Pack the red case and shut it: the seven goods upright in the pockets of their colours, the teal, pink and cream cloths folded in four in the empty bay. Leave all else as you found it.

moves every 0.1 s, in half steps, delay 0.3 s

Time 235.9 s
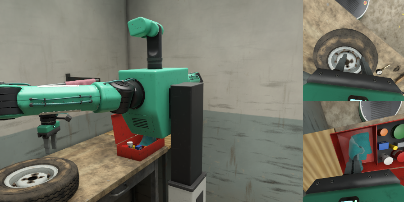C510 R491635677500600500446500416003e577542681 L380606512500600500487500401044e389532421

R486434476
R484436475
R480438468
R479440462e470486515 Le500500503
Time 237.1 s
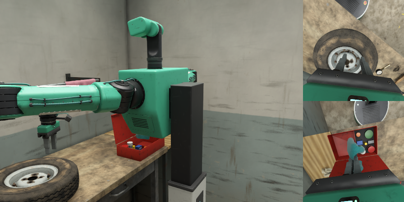C510 R479596658500600500447500415003e567536686 L380606511500600500487500401044e389532421

R463498437
R465498438
R464498440
R464498440e409480501
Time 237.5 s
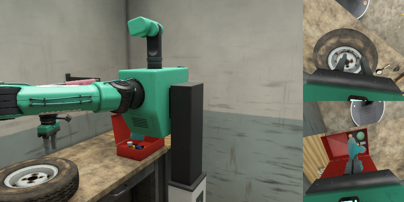C510 R470592644500600500447500415003e551531690 L380606511500600500487500401044e389532421

R465500438e406482496
R465504438e410486494
R468514444
R474524453
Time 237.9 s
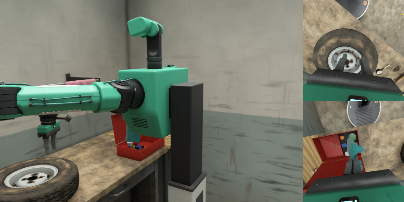C510 R462592630500600500447500415003e531527691 L380607511500600500487500401044e389532420

R479532460
R483538463
R489544476
R494548485
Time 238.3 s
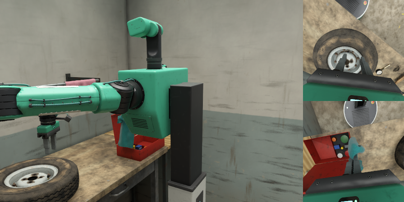C510 R455594619500600500447501415003e512526689 L380607511500600500487500401044e389532420

R499548492
R501548496e486520499
R501548496e482522493
R499546492
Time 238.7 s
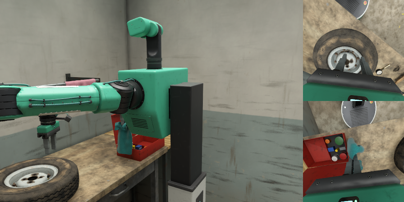C510 R451604612500600500447500415003e502532687 L380607511500600500487500401044e389532420

R491540482
R484530475
R482522468
R480516464
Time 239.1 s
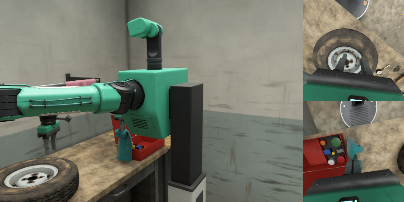C510 R450616611500600500447500415003e499537686 L380607511500600500487500401044e390533420

R479516462
R479518462
R479522462
R478524464
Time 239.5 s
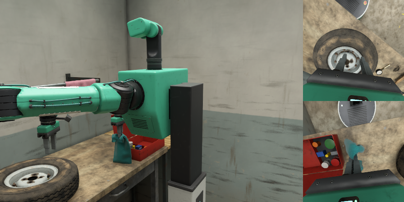C510 R446622604500600500447500415003e489542682 L380607511500600500487500401044e390533420

R481528466
R482530468
R484532469
R484534472e467524471
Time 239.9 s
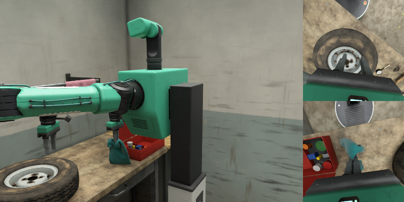C510 R441627596500600500447500415003e478546677 L380607511500600500487500401044e390533420

R484536472e469520472
R484538472e471526472
R486538473
R486538473
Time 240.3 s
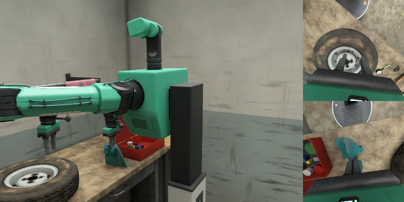C510 R436634589501600500447501415003e471552671 L380607511500600500487500401044e389533420

R487538474
R488540477
R488540477
R489540478
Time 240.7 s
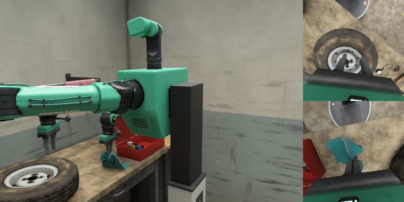C510 R432643583500600500447500415003e465558664 L380607511500600500487500401044e389532420

R489540478
R488538480
R491536480
R491532482
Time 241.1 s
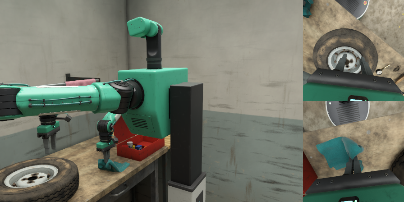C510 R429651578500600500447500415003e461565658 L380607511500600500487500401044e389532420

R493528487
R496524492
R499520494
R503516497
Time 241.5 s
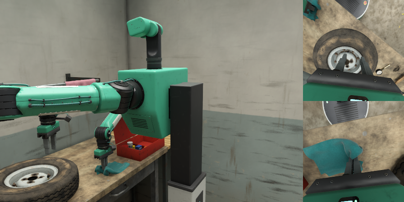C510 R426660573500600500447500415003e458571653 L380607511500600500487500401044e389532420

R503510500
R503506500
R503506500
hold
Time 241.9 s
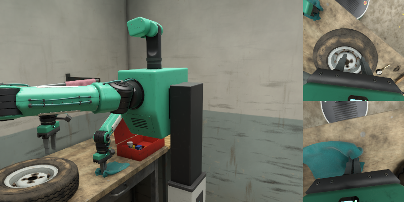C510 R425665571500600500447500415003e458574650 L380607511500600500487500401044e389532420

hold
R503504500498500499510
hold
R503504500500500500500
R503502503500500500507
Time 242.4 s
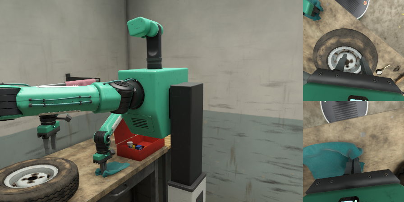C510 R425665571500600500447500415003e458574650 L380607511500600500487500401044e389532421

R503502503
R503502503500500500506
hold
R503502503500500500506
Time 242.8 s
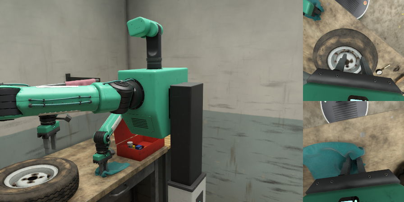C510 R425666571500600500447500415020e458574650 L380607511500600500487500401044e389532420

hold
R503502500500500500507
hold
R503502503502500501507
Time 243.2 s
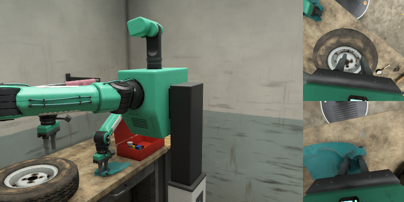C510 R425666571500600500447500415031e458574650 L380607511500600500487500401044e389532420

R503502503
R503502503500500500506
hold
R502502501500500500507
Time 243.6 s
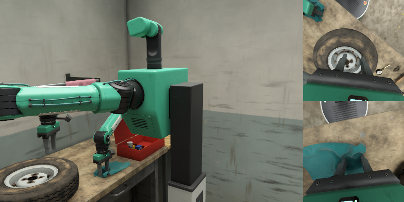C510 R425666571500600500447500415045e458574650 L380607511500600500487500401044e389532420

hold
hold
hold
hold
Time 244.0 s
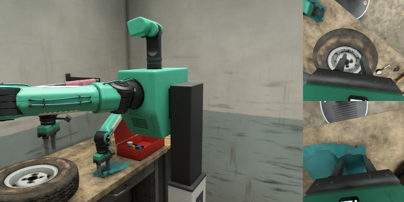C510 R425666571500600500447500415057e458574651 L380607511500600500487500401044e389532420

hold
R504492501
R504480501
R503468503503502500497
R502458504503502500493
R502448510500500500493
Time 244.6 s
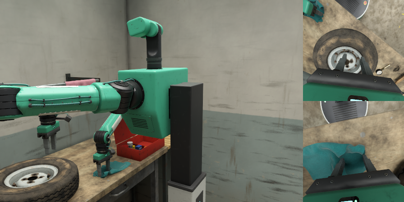C510 R425665571500600500447500415058e458574651 L380607511500600500487500401044e389532420

R505442517500500500493
R506454515
R504468511
R502484504
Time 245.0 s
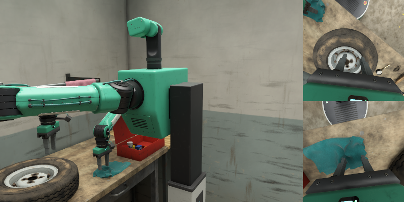C510 R425655573500600501447501416044e457569653 L380607511500600500487500401044e389532420

R502494501
hold
hold
hold
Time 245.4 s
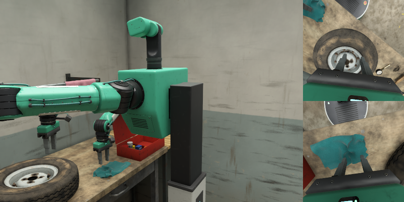C510 R426649574500600501446501416044e458564656 L380607511500600500487500401044e389532420

hold
hold
R503500503
R505500504
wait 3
R505504517500496503497
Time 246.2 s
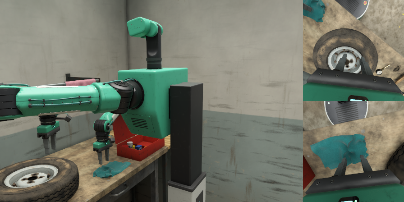C510 R426649575500600501446501416044e458564656 L380607511500600500487500401044e389532420

R507508536502492507500
R508512558505490509495
R508516570506488512493
R509518574506486512500
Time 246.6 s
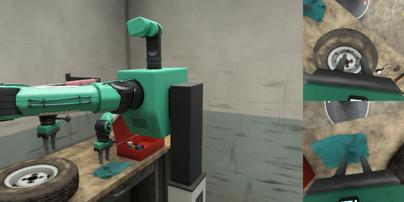C510 R426650577499600501448500415041e459564657 L380607511500600500487500401044e389532420

R509518574506486512496
R506518569506488512500
R504520565504488511500
R501526552504490508500
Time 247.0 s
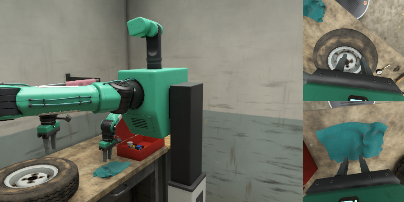C510 R427653590491600504455500410034e467561666 L380607511500600500487500401044e389532420

R500530538503494505500
R498530524502496504500
R499526517
R502518510502498501500
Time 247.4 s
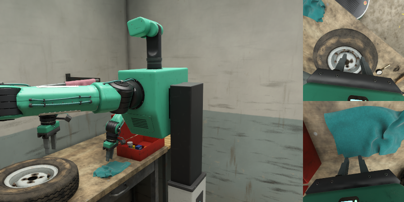C510 R427659605482598506464500407030e476561673 L380607511500600500487500401044e389532420

R502514504
R502510501
R503506500
hold
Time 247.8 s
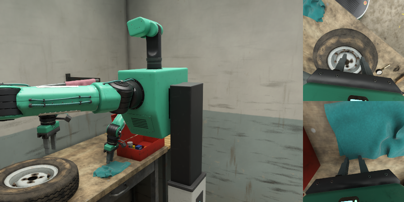C510 R426665608481598507466500406030e478563673 L380607511500600500487500401044e389532420

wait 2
R503502497500500500493
R501502496
R501502493
R501502493499500502493
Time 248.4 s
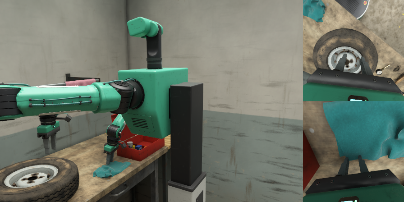C510 R426666608481598507466500406030e478564673 L380607511500600500487500401044e389532420

R501502493
R501502493500500500493
R501502493
R501502493500500500496
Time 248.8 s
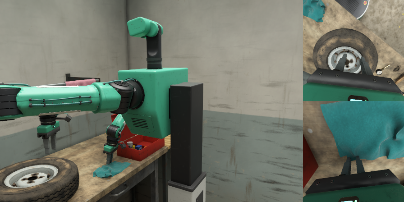C510 R426666607480598507466500406016e477564672 L380607511500600500487500401044e389532420

R501502493
R501502493e491498495
hold
R503502497498500499497
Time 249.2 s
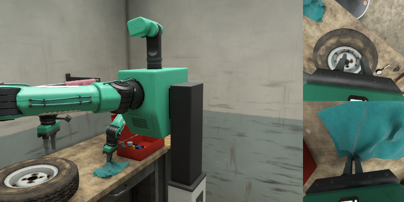C510 R425666606480598507466500406009e476565672 L380607511500600500487500401044e389532420

hold
R503502500500502500497
hold
R503502500499500502500
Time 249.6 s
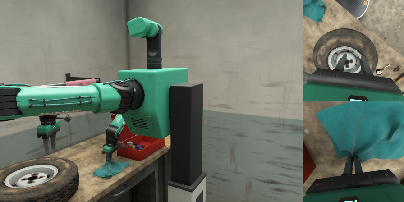C510 R425666605480598507466500406008e475564671 L380607511500600500487500401044e389532420

hold
R503502500500500500500
hold
R507496498
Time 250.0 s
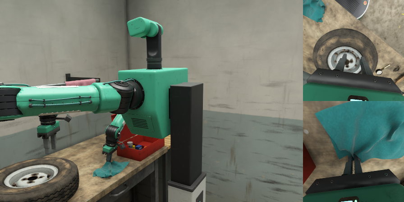C510 R425666605481598507465500406007e475564671 L380607511500600500487500401044e389532420

R511488496498502499500
R514478496498504496497
R518472497499504494500
R524472496498502496500
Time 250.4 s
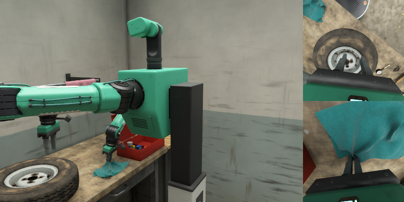C510 R425665605481598507466500406007e475564671 L380607511500600500487500401044e389532420

R528476497498504496497
R531478500498504496500
R531478500498504496500
R527484499
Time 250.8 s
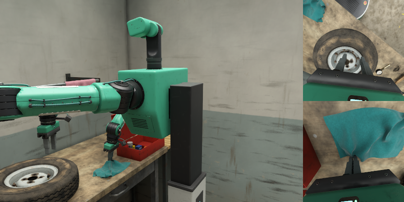C510 R428661604484598507464500407002e476561673 L380607511500600500487500401044e389532420

R520490498498502499500
R511494499
hold
hold
